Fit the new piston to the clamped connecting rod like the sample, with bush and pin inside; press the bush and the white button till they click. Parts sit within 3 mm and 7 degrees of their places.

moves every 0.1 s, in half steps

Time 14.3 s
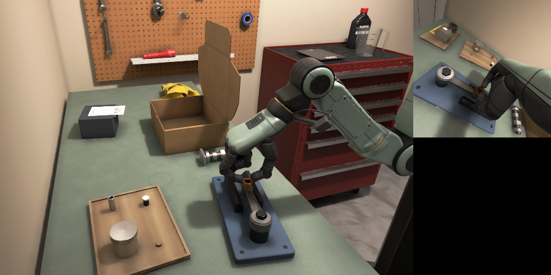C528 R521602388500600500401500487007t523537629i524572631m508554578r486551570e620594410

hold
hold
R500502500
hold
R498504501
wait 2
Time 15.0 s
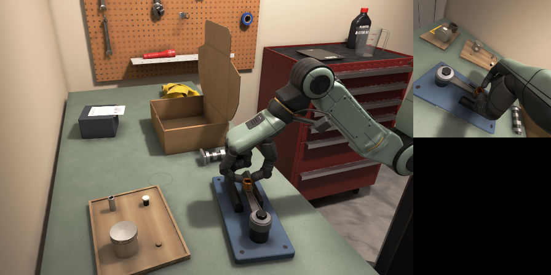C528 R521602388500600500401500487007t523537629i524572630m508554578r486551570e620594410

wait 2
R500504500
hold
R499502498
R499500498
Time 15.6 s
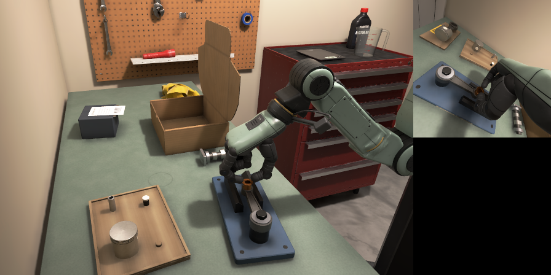C528 R521602389500600500401500487007t523537629i524572631m508554578r486551570e620594410

R500500500
R500502500
R500504500
R500504500
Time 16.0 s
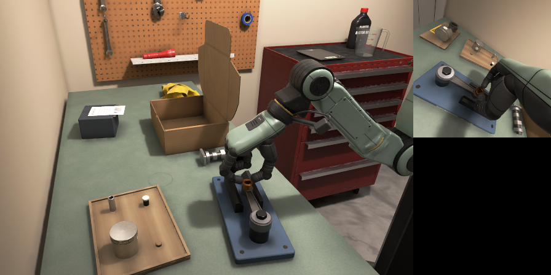C528 R521603388500600500401500487007t523537629i524572631m508554578r486551570e620594410

R500504500
R500504500
R500504500
R500504500
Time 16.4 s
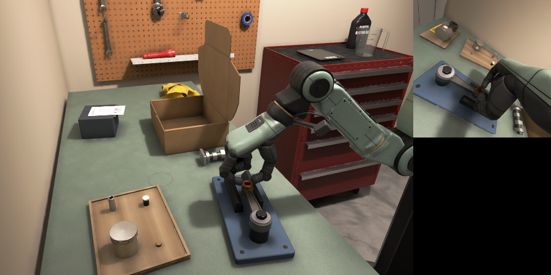C528 R521604388500600500401500487007t523537629i524572631m508554578r486551570e621594410

R500504500
hold
R500504500
hold
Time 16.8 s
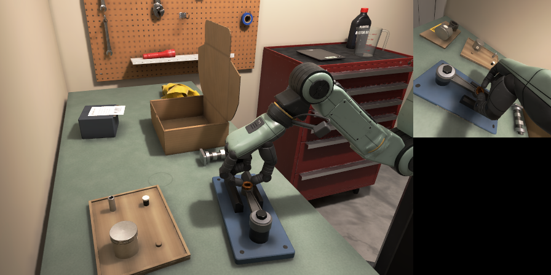C528 R521605388500600500401500487007t523537629i524572631m508554578r486551570e621594410

R500504500
hold
R500504500
R500504500
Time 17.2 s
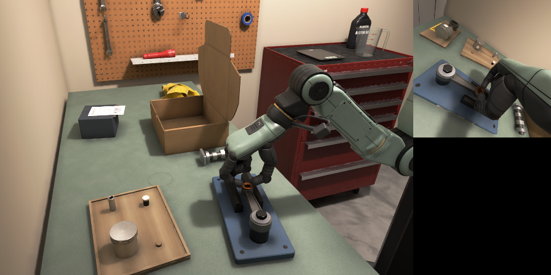C528 R521605388500600500401500487007t523537629i524572631m508554578r486551570e622594410

R500504500
R500504500
hold
R500506500
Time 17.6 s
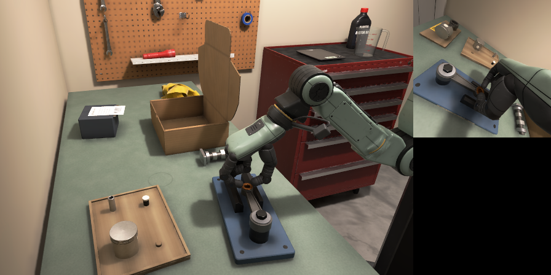C528 R521605388500600500401500487007t523537629i524572631m508554578r486551570e622594410

hold
R500504500
hold
hold
R500500500
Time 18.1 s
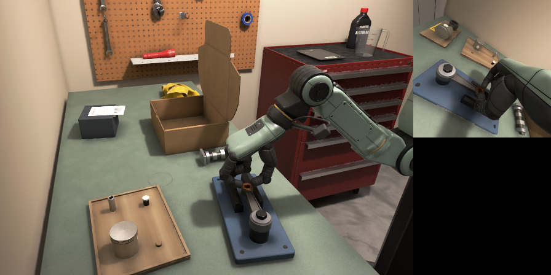C528 R521606388500600500401500487007t523537628i524572630m508554578r486551570e622594410

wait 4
Rt500502499
Rt500501500i500499500
Rt500499500i500501500
hold
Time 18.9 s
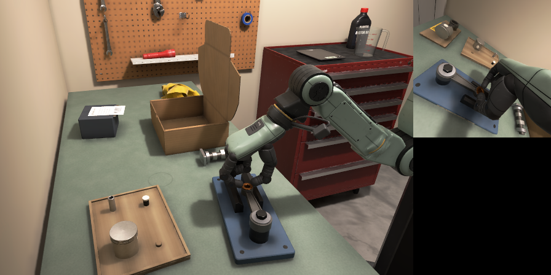C528 R521605388500600500401500487007t523537629i524572631m508554578r486551570e622594410

Rt500499500
Rt500498500i500502500
Rt500497500i499503500
Rt500492500i499507500m500499502r500499502
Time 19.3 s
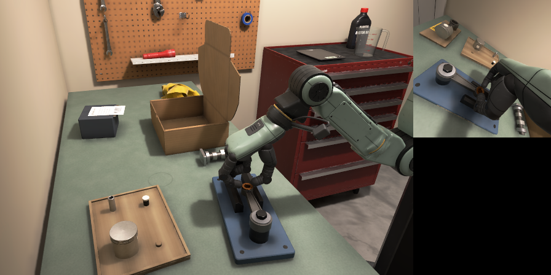C528 R521606388500600500401500487010t523535628i524574630m508554578r486551570e622594410

Rt500491501i499508500m500499506r500498505
Rt499496500m500499508r501498507
Rt500501500m500500507r501499506
R500496500m500500505r500499505
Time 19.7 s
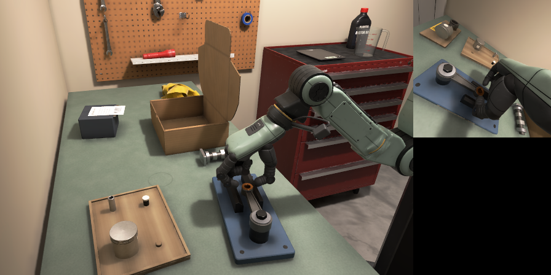C528 R521606388500600500401500487019t522529629i523582631m508552586r487549576e622594410

R502492499t500501500i500499500m500500504
R502488496t500503500i501495500r500500502
R502488496t500506500i501492500
R502492499t500510500i501490500
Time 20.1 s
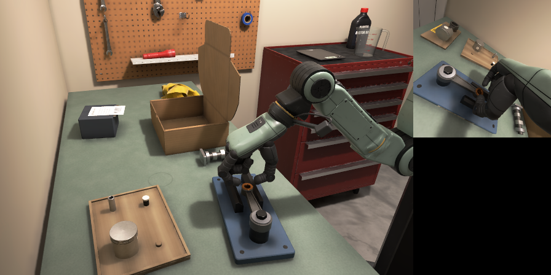C528 R521603388500600500401500487014t523532629i523578631m508552590r487549579e621594410

Rt500510500i501495500
Rt500505500i500498500
Rt500496499i500498499m500500499r500500499
Rt500494500i500499500m500501500r500499500
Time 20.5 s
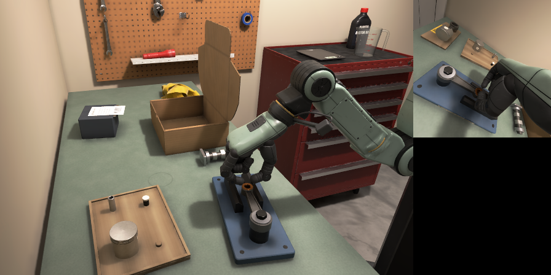C528 R522603388500600500401500487004t523540629i524573631m508552589r487549579e621594410

Rt500498500i500498500m500501500
R500506500t500503500m500500501r500500501
R502512499t500504500
R502516499t500505500i500499500
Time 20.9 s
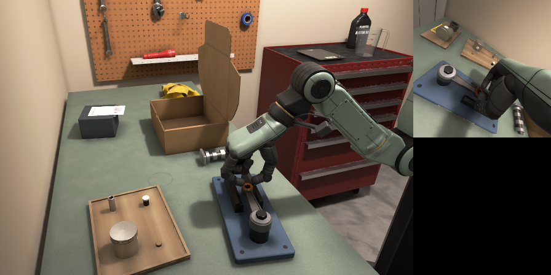C528 R522604388500600500401500487004t523539628i524571631m508552590r487548580e622594410

R500518500t500501499i500498499m500500499r500500499
R500520500t500502499i501496499m500500496r500500497
R503524500r500500496
R501530502m500500496
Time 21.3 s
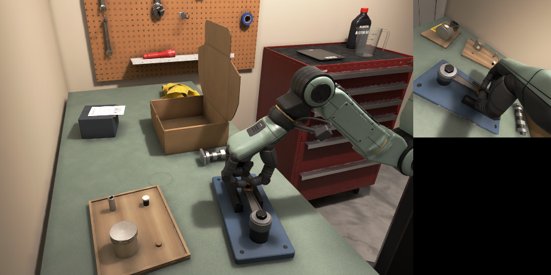C528 R522606388499600500401499487000t522542626i525566627m508552587r487548577e623594410

R500536500t500501501m500500496r500500496
Rm500500496
R502534499m500500496r500500497
Rm500500496r500501497
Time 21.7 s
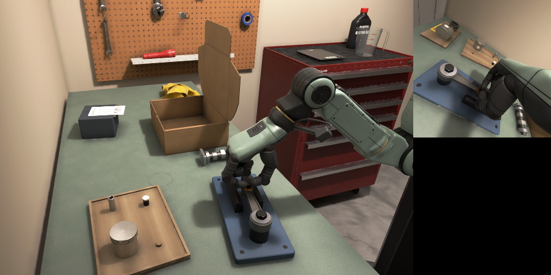C528 R521606388498600499401498487000t522542625i526566626m508552582r487548573e623594410

hold
Rm500501497r500501497
hold
Rr500501498
R500522500t501498503i499504504m500500502r500500501
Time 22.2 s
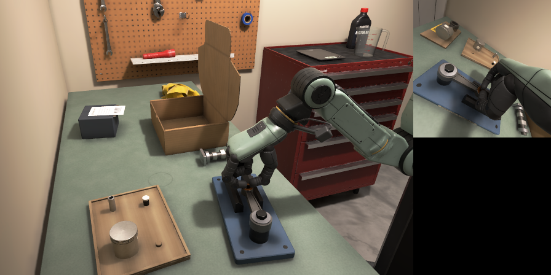C528 R521606388498600499401498487000t522542625i526566626m508554578r487550570e623594410

R500506500t501493504i498511504m500499506r500499506
R500486500t500488504i497517504m500500507r500497508
R503464500t500488503i497518503m500500507r500498508
R503456500t500491502m500500507r500500505
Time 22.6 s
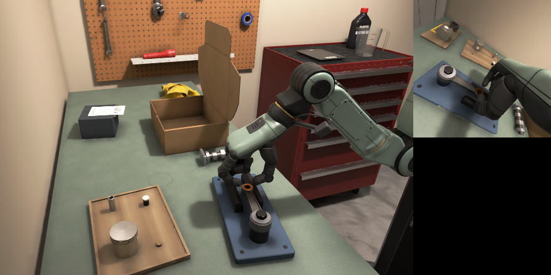C528 R521604388500600500401500487012t522534629i523578630m508553584r487548576e621594410

R500462500t500496500i500503500
R500480500
Rt500500499
hold
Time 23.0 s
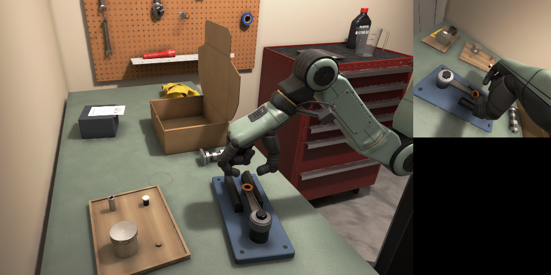C528 R522597388500600500401500487021t522528629i523584630m508553590r487548580e617593409

R500500500
hold
Rt500498503i499503505
Rt500490513i497514515
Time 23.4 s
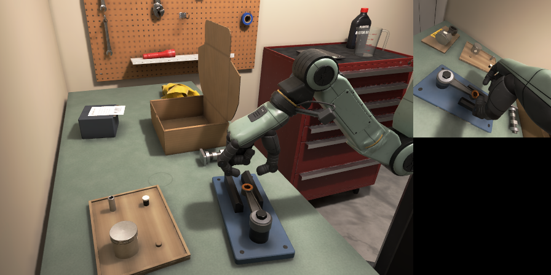C528 R522597388500600500401500487021t522528629i523585631m508553590r487548580e617593409

Rt501474520i496529519
Rt498466516i498533512
Rt499469506i500525502
Rt497483499
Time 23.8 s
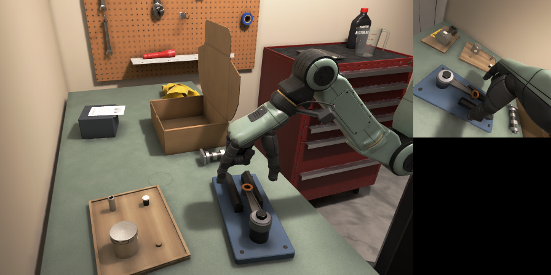C528 R522597388500600500401500487067t522499650i519618650m508553590r487548580e617593409

Rt498493498
hold
hold
hold
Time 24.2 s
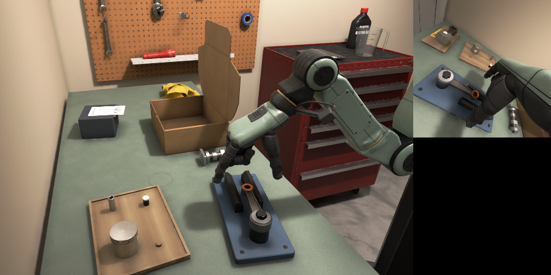C528 R522597388500600500401500487082t519487647i520625648m508553590r487548580e617593409

hold
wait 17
R492478493496512505500t500507501i500491502
R481456487492524513500t500510501i500487502
R466452478487538519500t500513501i500485502
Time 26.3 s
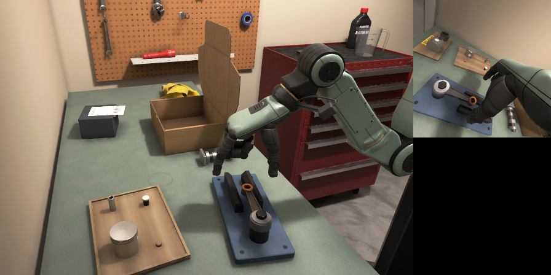C528 R518591386493600496400493500069t520495649i520614650m508553590r487548580e616593408

R452460471481550521500t500512500i500488500
R431472463478556521500t500511500i500489500
R415488455479558518500t500511500i500496500
R406502452482556513500t500506500i500496500
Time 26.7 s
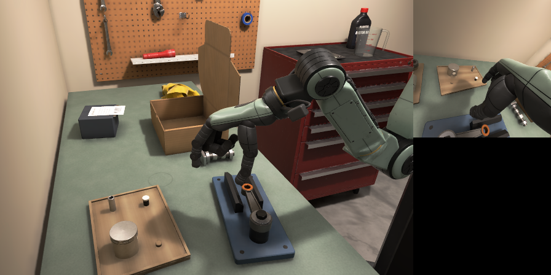C528 R504586378477597487409484538052t520507649i520603650m508553590r487548580e609591402

R403510452483554507500t500501500i500499500
R410512454484550505500t500502500i500495500m500500499r500500499
R419510460486544501500t500501500i500499500m500500499r499500500
R424510467488540497500t500502500i500498500r499500500
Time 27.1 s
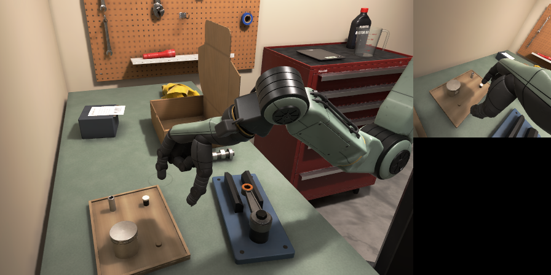C528 R482589367469594486433489574047t520511649i520600650m508553589r486548579e592583391

R429510467488540497500i500501500m500500501r500500501
R436510467490536497500t500501500m500500501
R442508471492532499500
R446508473492532499500
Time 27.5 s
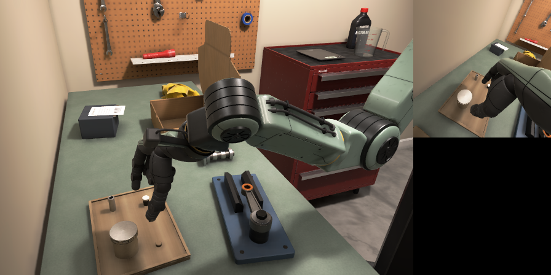C528 R468591360468594488456497590046t520511649i520601650m508553590r487548580e577570381

R455518476493530498500
R465522483496524498500
R482516493
R496504498498502501500
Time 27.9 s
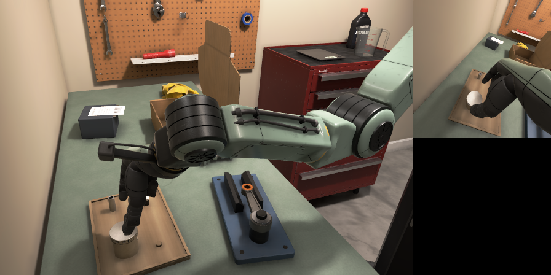C528 R462595357468594490469500595046t520511649i520601650m508553590r487548580e568560375

hold
hold
hold
hold
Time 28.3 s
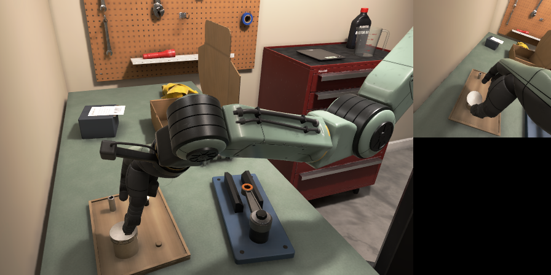C528 R462594357467594489469500595046t520511649i520601650m508553590r487548580e568560376

hold
hold
R497522500
R494548499
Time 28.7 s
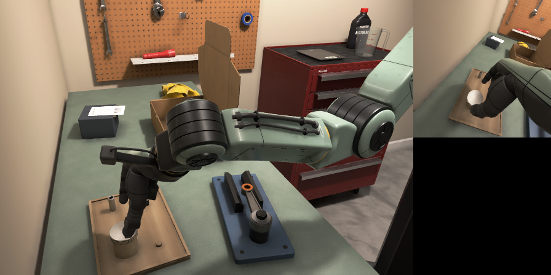C528 R462598357467594489469500595046t520511649i520601650m508553590r487548580e568560376

R493556498
R493550498t500502500i500499500
R494540499t500506500i500495500
R496528501t500509500i500492500
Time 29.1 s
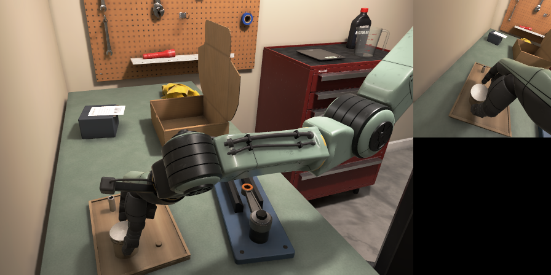C528 R460608357467594489469500595041t520515649i520598650m508553590r487548580e568560376

R497514500t500511500i500489500
Rt500511500i500489500
Rt500499500i500499500
R500500500t500502499i500497499m500500498r500500498
Rt500508498i501491498m500499496r500500496
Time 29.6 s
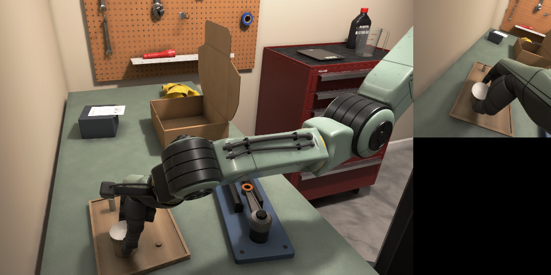C528 R460609357467594489469500595031t520521648i520590650m508553589r487548579e568560376

Rt501513498i502487498
Rm500500496r500500496
Rt501515498i502485498m500500496r500500497
Rm500500496r500500497
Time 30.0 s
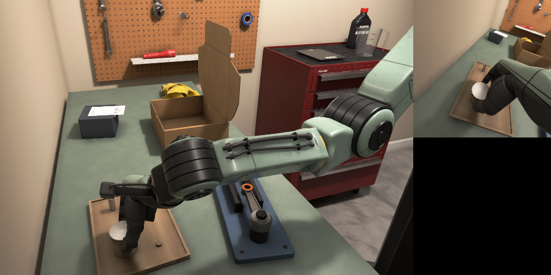C528 R460609357467594489469500595028t520523648i520589650m508552584r487548574e568560376

Rt501515498m500500496r500500497
R500498500502494496500m500500496r500501497
R498498501504486492500
R496498501505480489500m500500496r500501497
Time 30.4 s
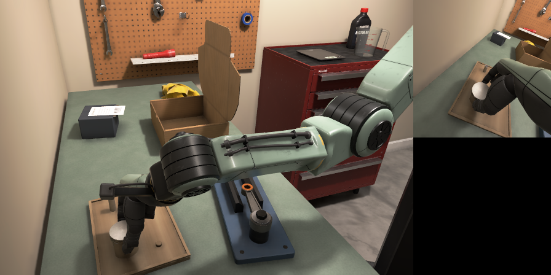C528 R460609357472595489462499593028t520523648i520589650m508552579r487549571e567560376

R497498500505474486500
R497496500507470485500
R496498501509470486500i501485497m500502499r500501498
R496498501509470486500
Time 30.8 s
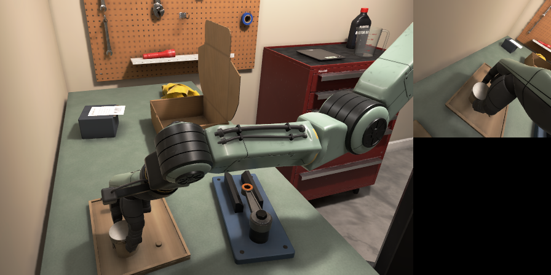C528 R459609357485598490442499582029t520523648i519589650m508553576r487550568e566559378

R496498498509468486500
R496498498511468487500
R499498498513470488500
R499500498513470488500
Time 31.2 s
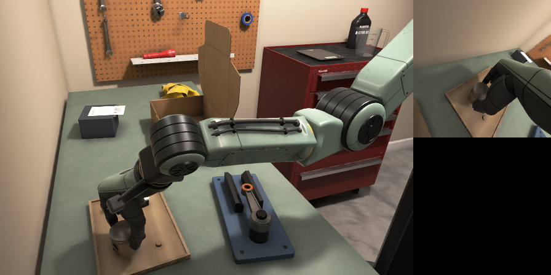C528 R459609356496600496426499568029t520523649i519588650m508554576r487551568e565558378

R498500497513468491500
R498500497513468491500
R499500496515470489500
R499500496516470491500
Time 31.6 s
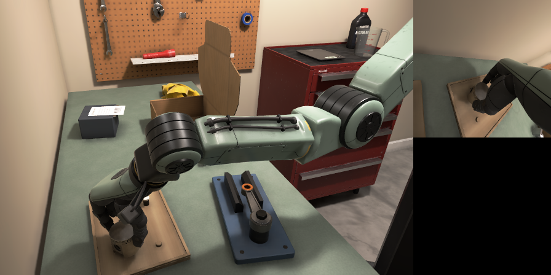C528 R459609356504600509411500546029t520523649i519588650m508554576r487551568e563557378

R499500496515470494500
R500500497515470494500
R500500497516468495500
R499500496516468495500
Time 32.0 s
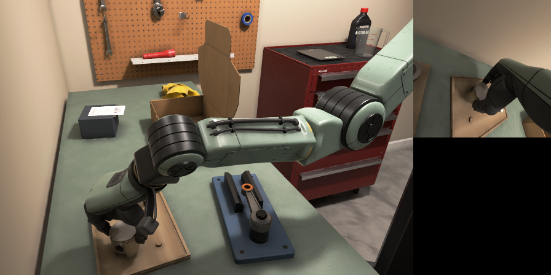C528 R459609356505598520403499526029t520523649i519588650m508554576r487551568e564557378

R502500496518470497500
R502502496518470497500
R502502496516470498500
R502500496516470501500
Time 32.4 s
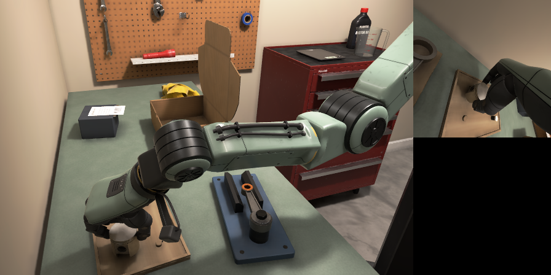C528 R459609356500594535400500500029t520523649i519588650m508554576r487551568e566559378

R503502498514474502500
R503502498510480500500
R502500499507486500500
R500500500504492499500
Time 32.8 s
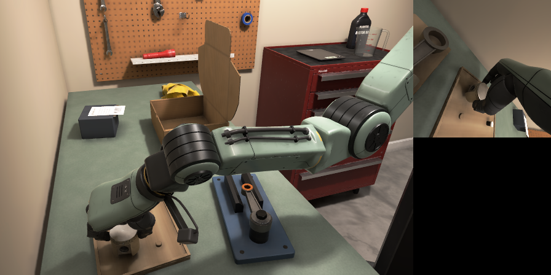C528 R459609355494591542401500485029t520523649i519588650m508554576r487551568e569562379

R500500500
hold
hold
R500480500
R501460502498500501500
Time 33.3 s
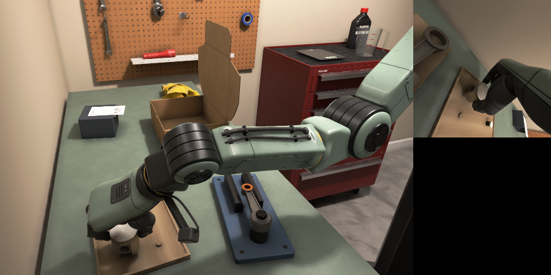C528 R459609355494591542401500485029t520523649i519588650m508554576r487551568e569562379

R505456506489498505500
R513464515480496510500
R525476524474496512500
R532484531471494514500
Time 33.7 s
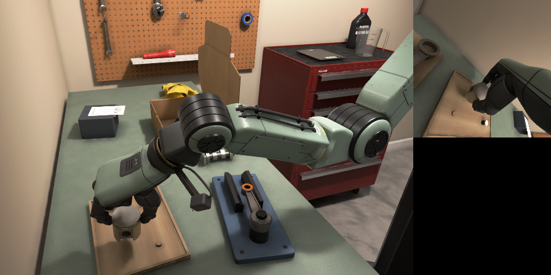C528 R462600358487595529402492483029t520523649i519588650m508554576r487551568e574570385

R535488534471494514500
R544484540473494514500
R557478548475496513500
R566476553477496512500
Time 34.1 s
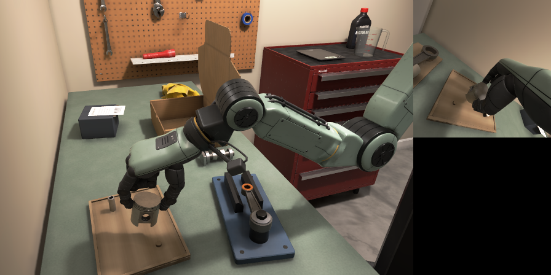C528 R471596366475597508404477482029t520523649i519588650m508554576r487551568e588582397

R572472561480498510500
R582468571484500505500
R589466574487500499500
R590466573491500494500
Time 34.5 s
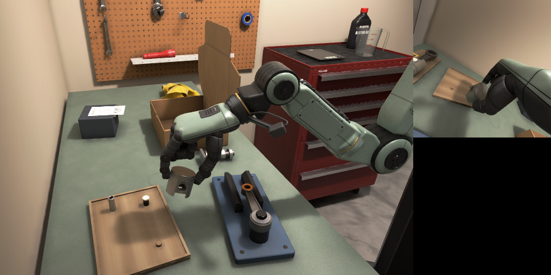C528 R486590378470595495406469484029t520523649i519588650m508554576r487551568e605590406

R592474572492500486500
R592486572492500476500
R587506565486498468500
R578524557479498461500
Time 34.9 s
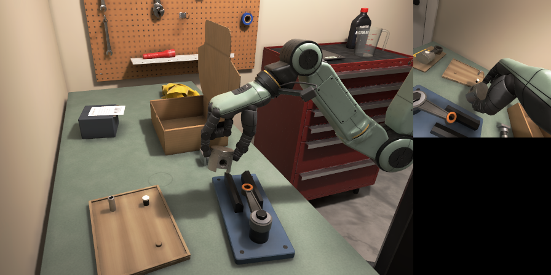C528 R510586395484598486403482486029t520523649i519588650m508554576r487551568e613592412

R558536542481498464500
R536540526486498473500
R519530513491498484500
R506512505
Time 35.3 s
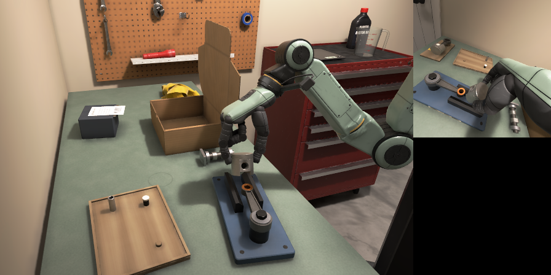C528 R520594401502597475401499485029t520523649i519588650m508554576r487551568e615593415

R500502500500500497500
hold
hold
Rt500515497m500500499r500501500
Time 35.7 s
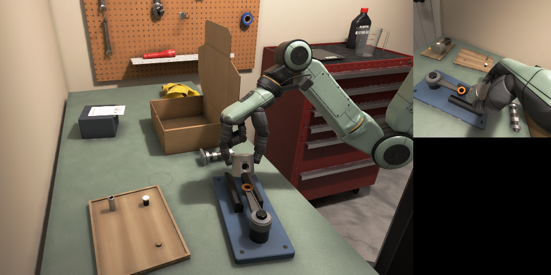C528 R520594401504597475401500485029t520523649i519588650m508554576r487551568e614593415

hold
hold
R499514496
R501528492t500512498i502487498
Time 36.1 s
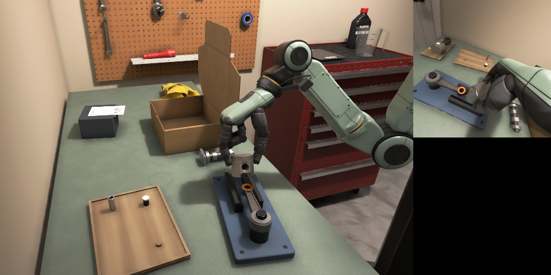C528 R520594401503597475401500485029t519523648i519588650m508554575r487552568e615593415

R502528493t500511498i502489498
R500524500
R499516508t501510499i502490499
R497508517
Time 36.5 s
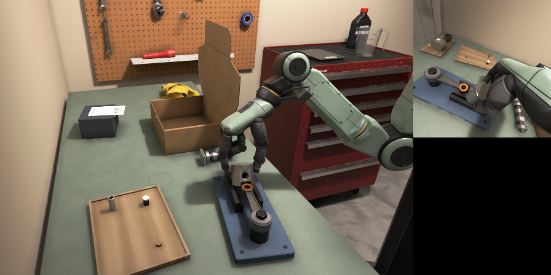C528 R520600400503597475401500485029t518523648i520588650m508554575r487552568e618593415

R497510520t501509499i501491499
R497512520
R497512520
R497512517
